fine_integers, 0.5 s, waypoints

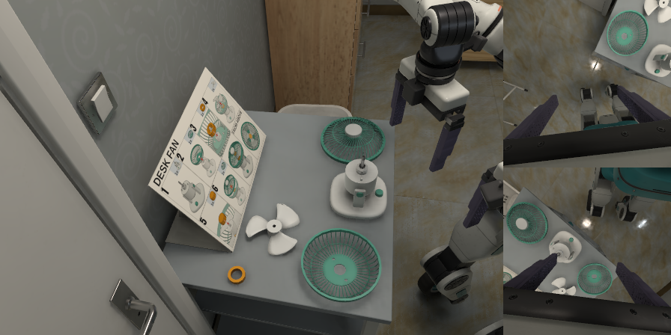R 326 -180 305, 0 0 -100, 0 100 0, 128. L 361 93 326, 0 0 -100, 0 -100 0, 128. Base. Camera 754 260 926, -12 -63 -76, -94 33 -12
32629,-17996,30539,8,-31415,-12,12800,36084,9338,32587,31404,-11,-9,12800,0,0,0

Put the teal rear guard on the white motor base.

37856,-15912,29699,-2599,-31296,-16,8800,36074,9372,32623,31404,-11,-7,12800,9,-1,1
